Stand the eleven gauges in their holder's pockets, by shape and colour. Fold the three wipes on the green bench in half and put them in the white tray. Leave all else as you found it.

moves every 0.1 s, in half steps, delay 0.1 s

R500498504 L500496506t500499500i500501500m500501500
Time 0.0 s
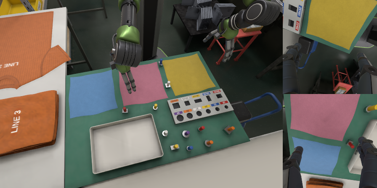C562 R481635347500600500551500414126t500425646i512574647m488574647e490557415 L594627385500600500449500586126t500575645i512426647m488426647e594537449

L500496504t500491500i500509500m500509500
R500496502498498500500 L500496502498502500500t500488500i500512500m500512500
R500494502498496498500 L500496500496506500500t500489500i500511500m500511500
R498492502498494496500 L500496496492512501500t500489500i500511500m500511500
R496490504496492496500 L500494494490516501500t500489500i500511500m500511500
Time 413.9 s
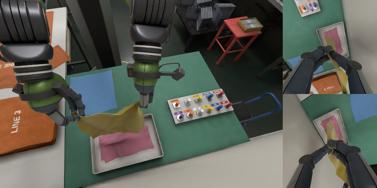C562 R455590286516598487509511599000t500496646i512504646m488505648e404560382 L503590297503599488484488402000t500506646i512497647m488496647e492562404

Re507528489 Le501528484
R500496504e507532489 Le501532482
Re509536487 Le503534482
Re509538485 Le504538480
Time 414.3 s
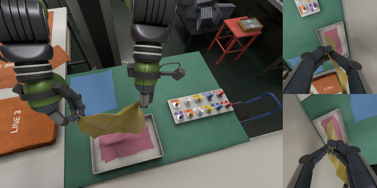C562 R455590286516598487509512599000t500496646i512504646m488505648e405565381 L504590297503599488484488402000t500506646i512497647m488496647e492567402

Re509540483 Le504540478
Re512540481 Le504540476
Re512540481 Le504540474
Re512540481 Le504540474
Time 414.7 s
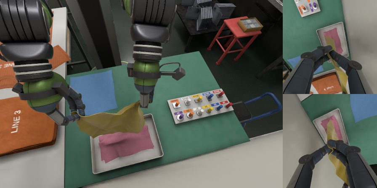C562 R455590286516598487509511599000t500496646i512504646m488505648e406572379 L504590297503599488484488402000t500506646i512497647m488496647e493574399

Re512540479 Le504538474
Re512538479 Le504538472
Re512538479 Le504538472
R498498502e514538477 Le504536472
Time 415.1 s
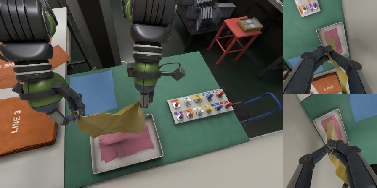C562 R455590286517598487509512599000t500496646i512504646m488505648e408578376 L504590297503599488484488402000t500506646i512497647m488496647e493580396

Re514536477 Le504536472
Re514536477 Le504534472
Re514534477 Le504534470
Re514534477 Le504534470
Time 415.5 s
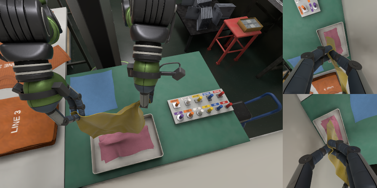C562 R455590286516598487509511599000t500496646i512504646m488505648e410585373 L504590297503599488484488402000t500506646i512497647m488496647e494586392

Re514534477 Le504532470
Re514532477 Le504532470
R500500502e514528479 L498498502e504528472
Re512524481 Le504522476
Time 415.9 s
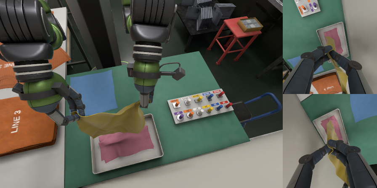C562 R455590286517598487509511599000t500496646i512504646m488505648e411589370 L504590297503599488484488402000t500506646i512497647m488496647e495590389

Re509518485 Le504518480
Re507514487 Le501514484
hold
Re505508492 L500500502e501508490
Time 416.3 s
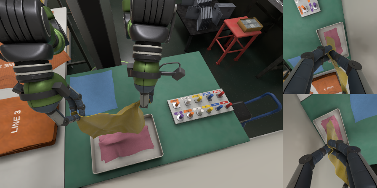C562 R455590286516598487509511599000t500496646i512504646m488505648e413593367 L503590297503599488484488402000t500506646i512497647m488496647e495594385

hold
hold
hold
L498500504
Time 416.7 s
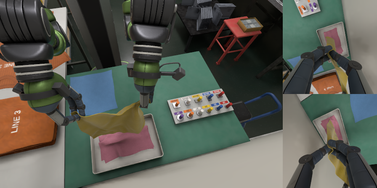C562 R455590286516598487509511599000t500496646i512504646m488505648e413593367 L504590297503599488484488402000t500506646i512497647m488496647e495595384

hold
hold
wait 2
R498502502 L500502502500500498500
R498506504 L500506502500500496500
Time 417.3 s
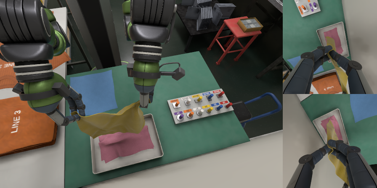C562 R455590286516598487509511599000t500496646i512504646m488505648e413593367 L503590297503599488484488402000t500506646i512497647m488496647e495595384

R496512504498498502500 L500512502498500494500
R496516504 L500518504497500492500
R496520504498498502500 L502524504497498490500
R496524504498498502500 L502528504497498488500
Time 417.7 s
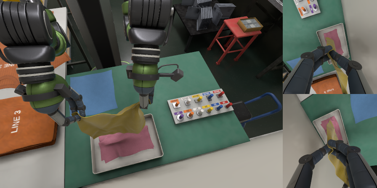C562 R455592286516598487508512599000t500496646i512504646m488505648e413595368 L504593297507599487484488402000t500506646i512497647m488496647e494597386

R494526504 L502532504497498488500
R494528504498498502500 L502532504497498488500
R494526504 L502532504497498488500
R496526506498498502500 L502532504495498488500
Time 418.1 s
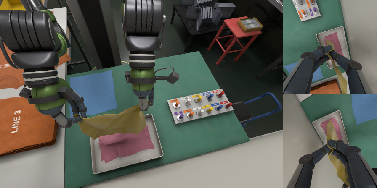C562 R454596286515598486507513599000t500496646i512504646m488505648e412597369 L504597298512598486484488402000t500506646i512497647m488496647e493599389

R496526506498498502500 L502530504495498488500
R496526504498498502500 L502530504495500488500
R496524504498498502500 L504528504497500488500
R494524504 L504528504497500488500
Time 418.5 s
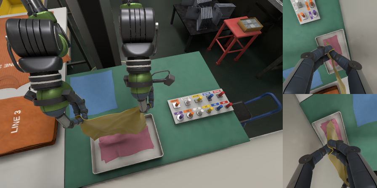C562 R453600286514598485506514599000t500496646i512504646m488505648e410599372 L505602298519597483484486402000t500506646i512497647m488496647e491603392

R496520504 L502522502
R496514504 L500516502498498494500
hold
hold
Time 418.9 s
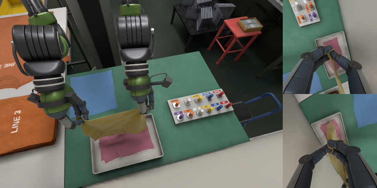C562 R453604287514598485506514599000t500496646i512504646m488505648e409601373 L506606298524596483484486402000t500506646i512497647m488496647e489605395

hold
L500500502
R500498502
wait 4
R498500504 L500500504
L500500506
R499504508498500502500 L499504508
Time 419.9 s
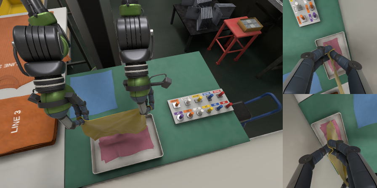C562 R453604287514598485506514599000t500496646i512504646m488505648e409601374 L506606298524596483484486402000t500506646i512497647m488496647e489605395

R499506512 L499506510
R499508518 L499512514
R498510522 L499514518
R498512524 L498518520498500500500
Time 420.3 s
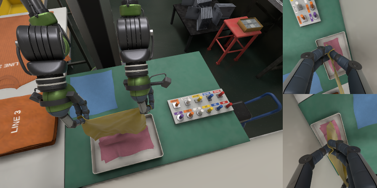C562 R453605288513598484505515599000t500496646i512504646m488505648e409603376 L506608299524596483484486402000t500506646i512497647m488496647e489606397

R498516526 L500520522
R498522522 L501526518
R501528514500498500500 L503530512
R502530500 L504532500
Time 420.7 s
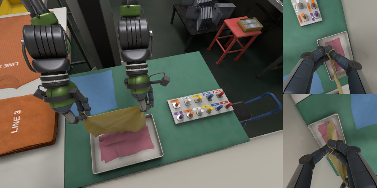C562 R453608292513598484506515599000t500496646i512504646m488505648e408605379 L506611302524595482484486402000t500506646i512497647m488496647e489609402

R505532486 L505532488498500498500
R506530476498500502500 L506532480
R506528472 L506530474
R506526470 L506528472
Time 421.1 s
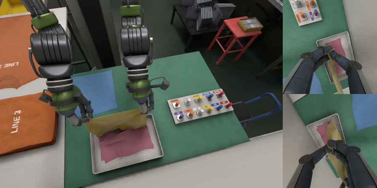C562 R454613290513598484505516599000t500496646i512504646m488505648e407605379 L507617300525595481484485402000t500506646i512497647m488496647e489610402

R506526470 L506526470498500500500
R505526468498498500500 L506526470
R505526468 L506526470
R505526468 L506526470498500500500
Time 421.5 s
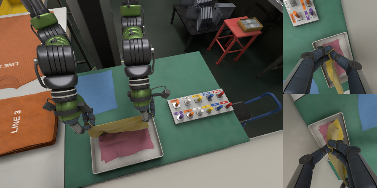C562 R455617285512598483505516599000t500496646i512504646m488505648e408604377 L508621296525595481484485402000t500506646i512497647m488496647e490609401

R507526468 L506526470
R507526468498500500500 L506526470
R506526470498500502500 L506526470498500500500
R506526470 L506526470
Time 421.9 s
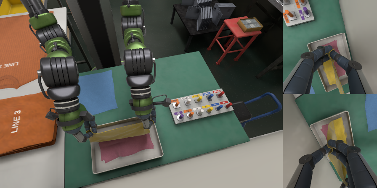C562 R456621280512598483504517599000t500496646i512504646m488505648e408603375 L509625291525595481484485403000t500506646i512497647m488496647e490607399

R507526468 L506526470496500500500
R507526468498500500500 L506526472
R507526468 L506526472
R506526470498498500500 L506526470
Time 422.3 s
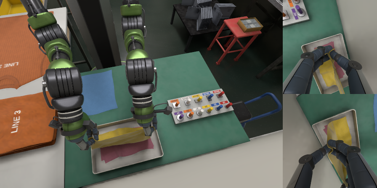C562 R457626275511598483504517598000t500496646i512504646m488505648e409601373 L510630286525595480484484403000t500506646i512497647m488496647e491606396

R506526470 L506526470
R506526470 L506528470498500500500
R507526468498500500500 L506526470
R505526468 L506526470
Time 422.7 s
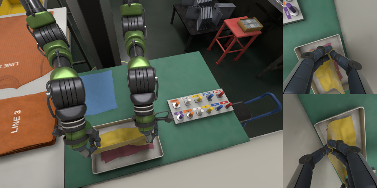C562 R458630269511598482503518598000t500496646i512504646m488505648e410598370 L511634281525595480484483403000t500506646i512497647m488496647e491604394

R504526470498500502500 L506526470
R504526470 L506526472498500500500
R506522472 L506522472
R504522474498500500500 L506522476
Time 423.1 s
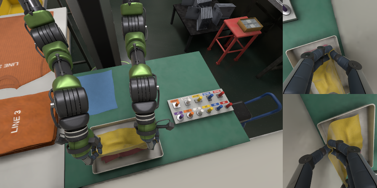C562 R459635264511598482503518598000t500496646i512504646m488505648e411595367 L512639276525595479484483403000t500506646i512497647m488496647e492601390

R504520476 L504520478
R504518478498498500500 L504518480498500498500
R504516480 L503516482
R503512484 L503512484
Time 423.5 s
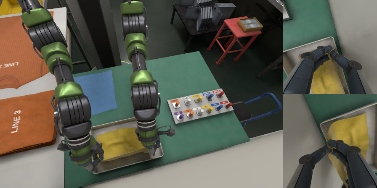C562 R460638260511598481503519598000t500496646i512504646m488505648e412591364 L513642272525594479484482403000t500506646i512497647m488496647e492598387

R503510488498500500500 L503510488498500500500
R501506492 L503508492
R500504494 L500504494
hold
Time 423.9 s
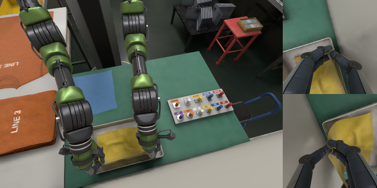C562 R461641257511597480502520598000t500496646i512504646m488505648e413588361 L514645269525594478484482403000t500506646i512497647m488496647e493596385

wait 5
R498496504
hold
hold
hold
R498500504 L500498504
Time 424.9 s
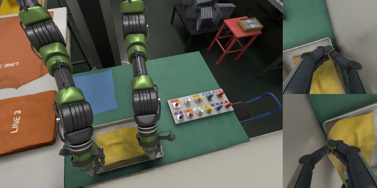C562 R461641257511597480502520598000t500496646i512504646m488505648e413588361 L514645268525594478484481403000t500506646i512497647m488496647e493596385

R496500506 L500500506
R495502510 L497502508
R493504513502498502500 L495504512
R493508517 L493504513
R492510521 L493506517
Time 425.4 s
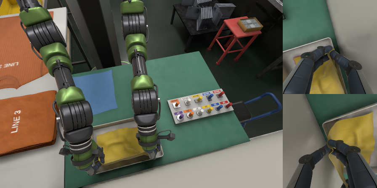C562 R460641257511597480502520598000t500496646i512504646m488505648e413589362 L514645269525594478484481403000t500506646i512497647m488496647e492596385

R490512525504498502500 L492510519502500500500
R490512527 L490512523
R488514529504498502500 L490512523
R488514529504498502500 L490514525
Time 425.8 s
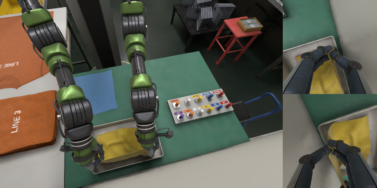C562 R459644261510598482501518598000t500496646i512504646m488505648e411593365 L512647272525594478484482403000t500506646i512497647m488496647e492599388

R488518531 L490514525502500500500
R488518531504498502500 L490514525
R488518531504498502500 L490514525
R488518531506498502500 L490516525
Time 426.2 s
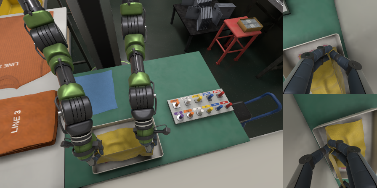C562 R457647266509598484500516599000t500496646i512504646m488505648e410597368 L511650276525595479484483403000t500506646i512497647m488496647e491602392

R490518531 L490516523502500500500
R490520531504498502500 L490516523
R490520529504498502500 L490518523
R490520529 L490518523
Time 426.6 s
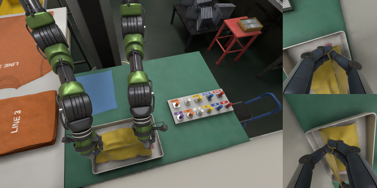C562 R456650270508599486498514599000t500496646i512504646m488505648e408600371 L509652279525595480484484403000t500506646i512497647m488496647e490604395

R490520527504498502500 L490520523502500502500
R490522527504498502500 L490518521
R490524527506498502500 L490518521
R490524527 L492520521502500500500
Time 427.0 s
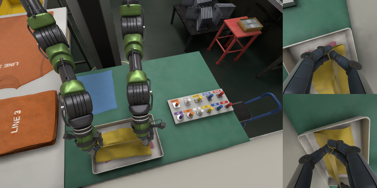C562 R454653274507599488497512599000t500496646i512504646m488505648e407602374 L508655282524595480484484403000t500506646i512497647m488496647e490606397

R490524525504498502500 L492522521
R490524527504498502500 L492520519
R492524525504498502500 L492520519
R492522523 L495520518
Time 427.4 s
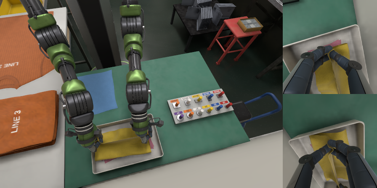C562 R453657278506599491496509599000t500496646i512504646m488505648e406604376 L507659285524595481484485402000t500506646i512497647m488496647e489608399

R492522523504498502500 L495520518502500500500
R492520521 L495516516
R493516517 L495514514
R495512516502500500500 L495512512
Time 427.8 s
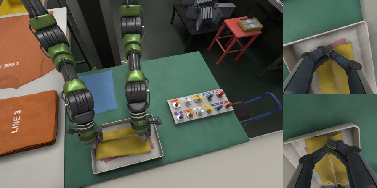C562 R452661282505600493495507600000t500496646i512504646m488505648e405606379 L506662288524595482484486402000t500506646i512497647m488496647e489609402

R495508512502500500500 L497508510
R497506510
L500502506
hold
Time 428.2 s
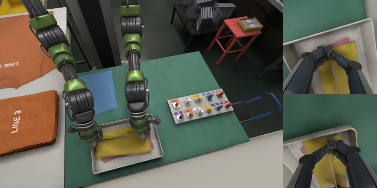C562 R451663283505600494495506600000t500496646i512504646m488505648e404607380 L506664289524595482484486402000t500506646i512497647m488496647e489610403

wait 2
Ri500490495m500485493 Lt500484492m500512494
R500498502t500508494i500496497m500492495 Lt500492495i500505496m500505496
Rt500493498i500509500m500507498 L498496502t500506499i500491499m500492499
R500496504t500485499i500517500m500517499 Lt500516500i500483500m500484500
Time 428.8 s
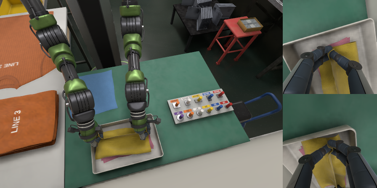C562 R451663284505600494495506600000t500494645i512505645m488505647e404607380 L506664289524595482484486402000t500506645i512496646m488494646e489610403

R500494506t500481501i500517501m500518500 L498494506t500519501i500484500m500483501
R497490508i500513501 L499492512i500486500
R497488512t500493501i500506501m500505500 L499492516t500506500i500493500m500494500
R497486514 L499490518t500501500
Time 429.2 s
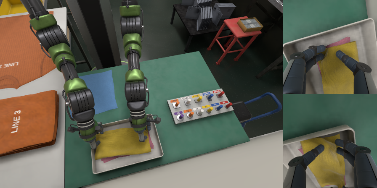C562 R451662284504600494495506600028t500477646i512522647m488522647e404607380 L506663290524595482484486402029t500524646i512479646m488478647e488611404

R497484516 L498490522
R495482516 L500490526
R493480517 L500488528
R492478519 L500484530m500501500
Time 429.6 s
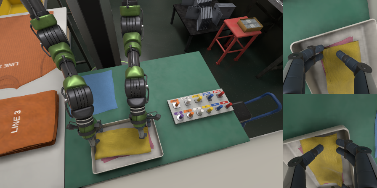C562 R450660287505600494495506600029t500476646i512522647m488522647e403609382 L506662294524595482484486402029t500524646i512478646m488477647e488613407

R493474517 L500480530
R493470517 L500474530
R493464515 L500466530
R493460515 L500460530
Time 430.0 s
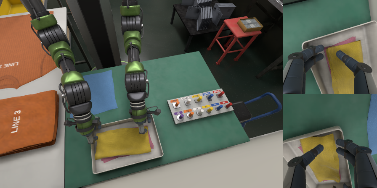C562 R449655289505600494495506600029t500476646i512522647m488522647e402610384 L506659298524595482484486402029t500524646i512478646m488478647e488615412

R495452512 L498448526
R497446510 L498442524
R497442508 L498434520
R498442506 L499432518
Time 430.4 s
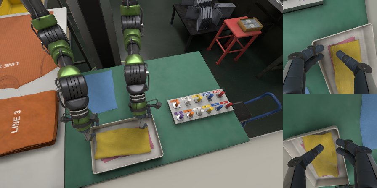C562 R449648291505600494495506600029t500476646i512522647m488522647e402610385 L505650302524595482484486402029t500524646i512478646m488478647e488616414

R498446504 L499434514
R500450504 L499440510
R500460502 L500450506
R500470502 L500462502
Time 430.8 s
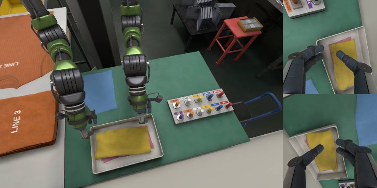C562 R449640291505600494495506600029t500476646i512522647m488522647e403609383 L505641303524595482484486402029t500524646i512478646m488478647e488615413

R500482502 L498476502
hold
L498494502
hold
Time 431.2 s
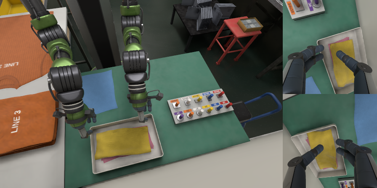C562 R449638291504600494495506600029t500476646i512522647m488522647e403609383 L505638303524595482484486402029t500524646i512478646m488478647e488615412

hold
L500498502
Rt500497500i500504500m500504500 Lt500504500i500496500m500496500
R498498502t500488500i500512500m500512500 L500498504500502498500t500512500i500487500m500487500
R498498504t500482500i500518500m500518500 L498498504500506494500t500518500i500482500m500482500
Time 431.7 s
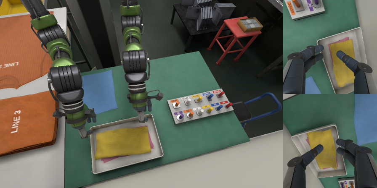C562 R449638291504600494495506600032t500475646i512524647m488524647e403609383 L505638303524595482484486402033t500526646i512476646m488476647e488615412

R495498508 L495496508503510488500m500485500
R493500511 L493496511503516482500
R489502513500498500500 L491494515504522474500
R487504517 L489494517505530466500
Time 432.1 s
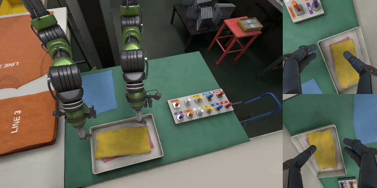C562 R448638292505600494495506600065t500458646i512540647m488540647e402610384 L505637305531593482475489404065t500542646i512460646m488460647e487615414

R484504519 L486494521507536458500
R482504521502498502500 L484494523508542452500
R480504523 L484494527510546447500
R480506526 L482492529511550441500
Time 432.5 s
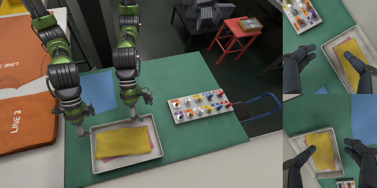C562 R446639295504600495494506600065t500458646i512541647m488540647e401611386 L503636308548585477454502411066t500542646i512460646m488459647e485617418

R478506528500498500500 L479492532511556437500
R478506530500498500500 L477492534511558435500
R476506530 L475494536511562433500
R476506530502498502500 L475494536511564431500
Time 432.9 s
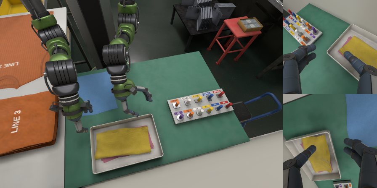C562 R443640299504600495493505600065t500458646i512541647m488540647e399613389 L501635312564569466436523427066t500542646i512460646m488459647e483619425

R476508530 L473496536511564431500
R475508532502496502500 L471496536512566429500
R475508532 L471498536511566431500
R475508532 L469498534511566431500
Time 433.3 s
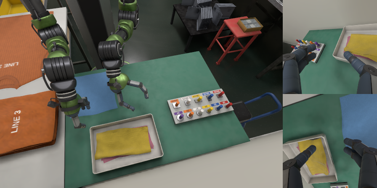C562 R438641304503600496491505600065t500458646i512541647m488540647e395616394 L496634317570543442430557457066t500542646i512460646m488459647e483622440

R475506532 L467498534511566431500
R475508532500498500500 L465500533511568431500
R475508532 L465500533511568431500
R475508532502496500500 L465502533511568431500
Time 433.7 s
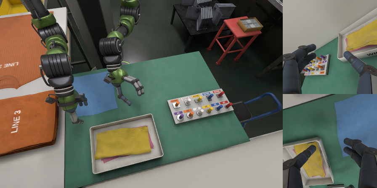C562 R435642308503600496491505599065t500458646i512541647m488540647e393618398 L492634321559525423443580482066t500542646i512460646m488459647e485623449

R475506532 L463502531511568431500
R476506530 L463504531511568431500
R476508530502498502500 L465504531513568433500
R476508530 L467504532513568433500
